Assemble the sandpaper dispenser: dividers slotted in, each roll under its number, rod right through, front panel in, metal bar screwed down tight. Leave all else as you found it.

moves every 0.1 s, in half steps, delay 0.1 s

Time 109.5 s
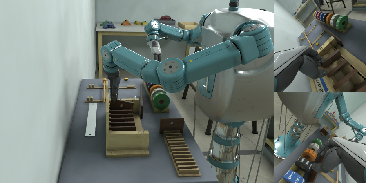C520 R527607648500600500510500401040t515519624i524574625m506574625e584575697 L478617557498598479510480403023t515473625i524435625m506436624e532574498

L499532496499500502500i500497501
L499528498499500502500m500495502
Li500496501
hold
Li501495501m501497501
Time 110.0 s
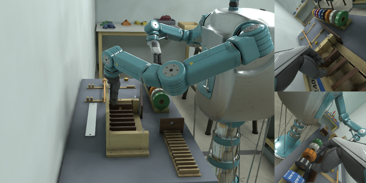C520 R527607648500600500510500401040t515519624i524574625m506574625e584575697 L477621557496598479510480403024t515473625i523435626m506432626e532576498

L501510498m501498500
Li501495501
hold
L504512499498500501500i501495501m500499500
L504514499499500504500i501494501
L504516499500502506500m500501500
L503516497498502507500m499502500
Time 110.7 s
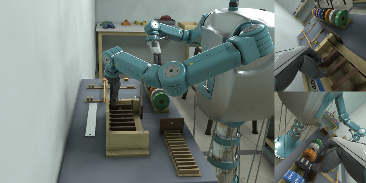C520 R527607648500600500510500401040t515519624i524574625m506574625e584575697 L477622557494598479510480403025t515473625i523435625m507431626e533577497

L503516497497502505500i502494501m499502499
L504516499497502505500i502494501m500502499
L506518498498502507500i502494501
L505520496498502507500i501493501
L505520496498502507500e505506488
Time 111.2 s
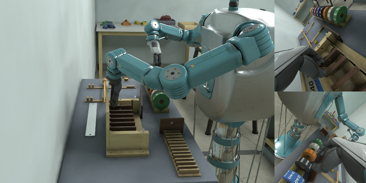C520 R527607648500600500510500401040t515519624i524574625m506574625e584575697 L478624557488597479510480403024t515473625i524435625m507434625e534579495

L506520498497502505500
L508522498499500504500
L509526495499500502500i502493502
L509520493
L507508496i502491503
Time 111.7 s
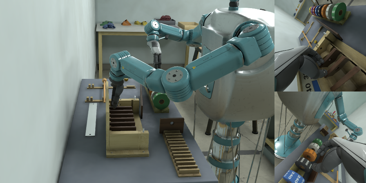C520 R527607648500600500510500401040t515519624i524574625m506574625e584575697 L478625557482596479510481402023t515473625i523436624m507434625e535580493

L506496498i502491503
L504486499i502491503
L502484501498502501500i502493502
Li500501500
Li499506498
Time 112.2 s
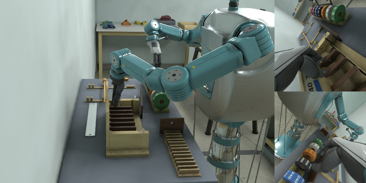C520 R527607648500600500510500401040t515519624i524574625m506574625e584575697 L479622557483596478510479403028t515473625i525426627m507434625e535579493

Li498507498
hold
L502496501
L508484498i500501500
L519472493502500501500
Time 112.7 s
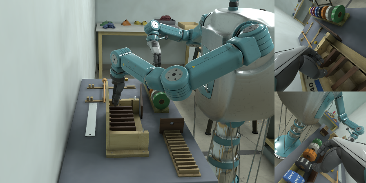C520 R527607648500600500510500401040t515519624i524574625m506574625e584575697 L479621557483596478510479403025t515473625i524433625m507434625e535578492

L549478482506500500500
L582492472510498497500
L600500465512498497500
L604500464512500497500
L606500463512500497500
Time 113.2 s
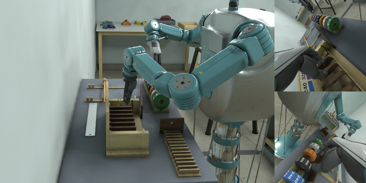C520 R527607648500600500510500401040t515519624i524574625m506574625e584575697 L497618551483597484510486402024t515473625i524434626m507434625e545584475

L606500463512500497500
L608500463512500497500
L605504466512500497500
L595516469512500497500
L580530473510500497500
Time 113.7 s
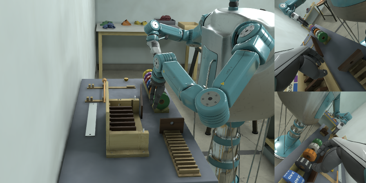C520 R527607648500600500510500401040t515519624i524574625m506574625e584575697 L525618542484599495510496401024t515473625i524434626m507434625e565587457

L549536482
L521536492501500498500
L504524499
hold
hold
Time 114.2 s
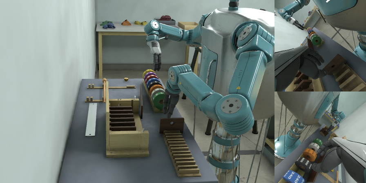C520 R527607648500600500510500401040t515519624i524574625m506574625e584575697 L534626539486599498510500401024t515473625i524434626m507434625e573588453

hold
L498514501
L496526501
L498530501
L500524500
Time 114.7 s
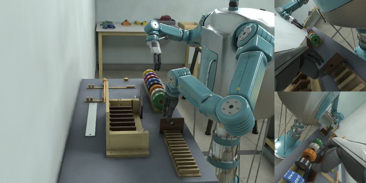C520 R527607648500600500510500401040t515519624i524574625m506574625e584575697 L534630539486599498510500401024t515473625i524434626m507434625e574590453

L500514500
hold
L500502500500502500500
hold
hold
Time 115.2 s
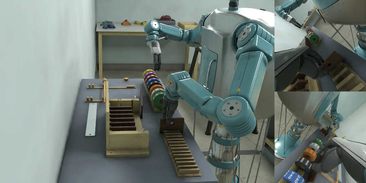C520 R527607648500600500510500401040t515519624i524574625m506574625e584575697 L534632539486599498509500400024t515473625i524434626m507434625e574590453

hold
Lt500494500i500505500m500505500
hold
Li500506500m500505500
Lt500495500i500506500m500505500
Lt500495500i500506500m500505500
Lt500495500i500506500m500505500
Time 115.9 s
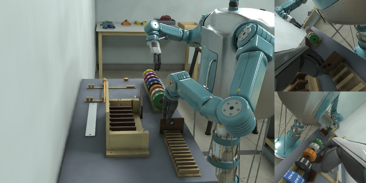C520 R527607648500600500510500401040t515519624i524574625m506574625e584575697 L534632539486599498510500400011t515466625i524441626m507440625e574590453

Lt500498499i500502499m500501500
Lt501492497i499504498m499502498
Lt501486495i498506497m499504497
Lt502482494i498508497m499507497
Lt502484494
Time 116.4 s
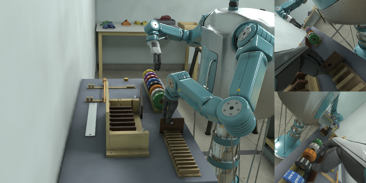C520 R527607648500600500510500401040t515519624i524574625m506574625e584575697 L534632539486599498510500400007t515465624i524442626m506442625e574590453

Li499509497
hold
hold
L500478500
L500456500
L500432500
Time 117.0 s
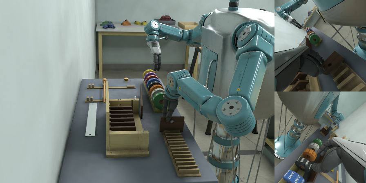C520 R527607648500600500510500401040t515519624i524574625m506574625e584575697 L534628539486599498509500400007t515464624i525443626m506442625e573589453

L498416501
L490412507
L477420515
L449448533
L421478550
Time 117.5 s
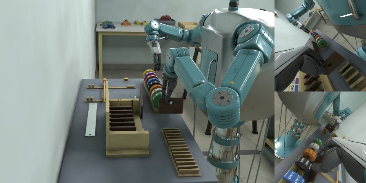C520 R527607648500600500510500401040t515519624i524574625m506574625e584575697 L528608543486599498510500400007t515464624i525443626m506442625e560584457

L407496560
L406502562
L405504561
L405504561501498502500
L405502561
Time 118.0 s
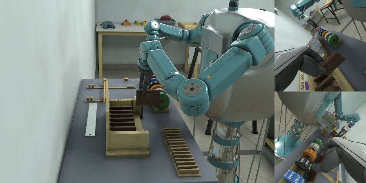C520 R527607648500600500510500401040t515519624i524574625m506574625e584575697 L503608559487599498510499400007t515464624i525443626m506442625e543583477

L405504561
L410510555
L418518547t501485495
L439526528
L463530509
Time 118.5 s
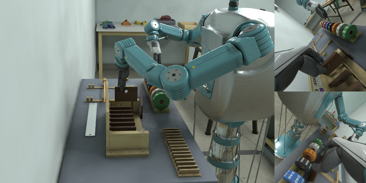C520 R527607648500600500510500401040t515519624i524574625m506574625e584575697 L482611572487599498510499400007t515464624i525443626m506442625e534578496

L483522499
hold
hold
hold
L494504500504498501500
L489506499506496500500
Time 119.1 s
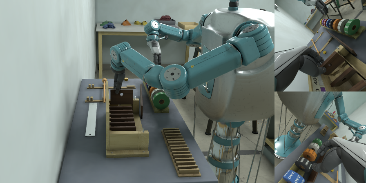C520 R527607648500600500510500401040t515519624i524574625m506574625e584575697 L480614572486599499510500401007t515464624i525443625m506442625e534579497

L491510498504496501500
L494512500502498501500
L496514499
L498514501
L500514500
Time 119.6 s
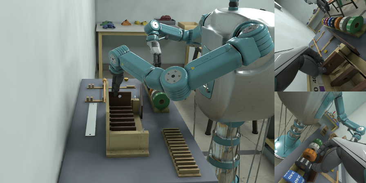C520 R527607648500600500510500401040t515519624i524574625m506574625e584575697 L478616572485599502512504401007t515464624i525443625m506442625e535581497

L499518498
L497518497
hold
hold
Lt501493498i499505498m500503498
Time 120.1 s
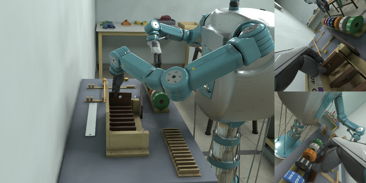C520 R527607648500600500510500401040t515519624i524574625m506574625e584575697 L478617572485599502512504401007t515464624i525443626m506443625e535581498

Lt499500500i500501500m500501500
Lt500501500i500499500m500499500
Lt500501500i500498500m500498500
Lt500502500i500497500m500497500
Lt500502500i500497500m500497500
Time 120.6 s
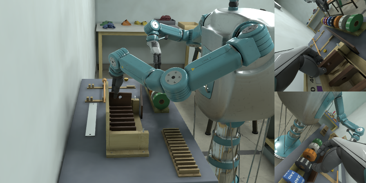C520 R527607648500600500510500401040t515519624i524574625m506574625e584575697 L478619571485599501512503401011t515466624i525441626m506440625e535582498

Lt500507500i500493500m500493501
Lt500505500i499494500
Lt500504500
hold
hold
hold
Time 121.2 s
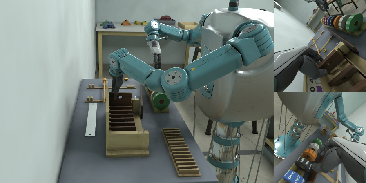C520 R527607648500600500510500401040t515519624i524574625m506574625e584575697 L478619571485599501512503401024t515472624i524434626m506433626e535582498

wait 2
L500484500
L500466500
L499460498497500497500
L499468496494500493500
L496480495490500493500
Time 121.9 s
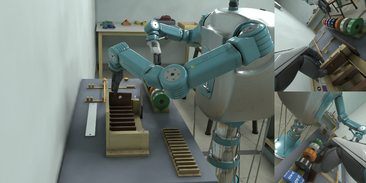C520 R527607648500600500510500401040t515519624i524574625m506574625e584575697 L478612571488599499513501401024t515472624i524434626m506433626e533578498

L498490492487500489500
L498496492485502490500
L496498493485502490500
L496498493485500490500
L498498492485500490500
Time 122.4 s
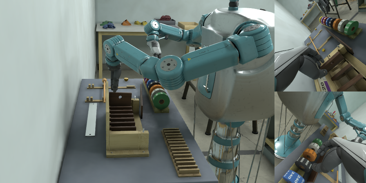C520 R527607648500600500510500401040t515519624i524574625m506574625e584575697 L477610568497599486511487402024t515472624i524434626m506433626e530571504

L498502494487500491500
L498508494491500492500
L499516496495500497500
L499520498
L499524498499502502500
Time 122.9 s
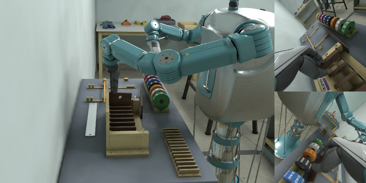C520 R527607648500600500510500401040t515519624i524574625m506574625e584575697 L477612567501598480510480403022t515472624i524436625m506435625e529569507

L499532496499502502500
L496538495499500502500i500495501m500496502
L494540493499498502500i500494501
L493540491497500503500i500493502m501493503
L493542491497500503500i500492502
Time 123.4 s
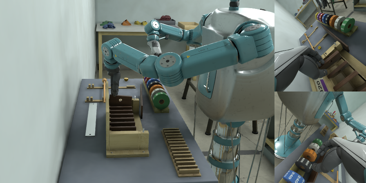C520 R527607648500600500510500401040t515519624i524574625m506574625e584575697 L477616568498598480509481402020t515472624i523438624m506438624e530572507

L496542493i501492502m501492503
L498538492497498503500i501492502m500491503
L498528494i501493502
Li501493502m500494502
Li501493502m500496502
